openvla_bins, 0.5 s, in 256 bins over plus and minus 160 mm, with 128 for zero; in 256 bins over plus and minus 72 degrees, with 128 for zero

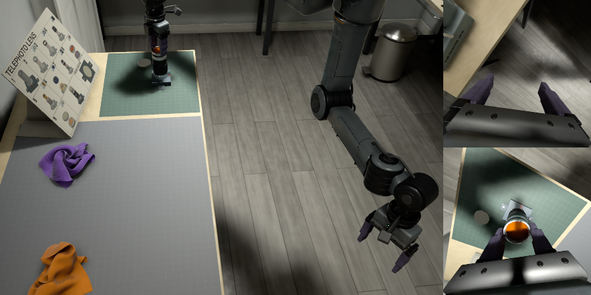R -239 -376 1565, -3 69 72, 67 55 -50, 53. L 388 253 1006, -12 76 64, -59 -57 57, 94. Base. Camera 1008, 4 -70 -71

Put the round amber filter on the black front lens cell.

128 128 128 125 190 190 170 128 128 128 128 128 128 255 128 128 128
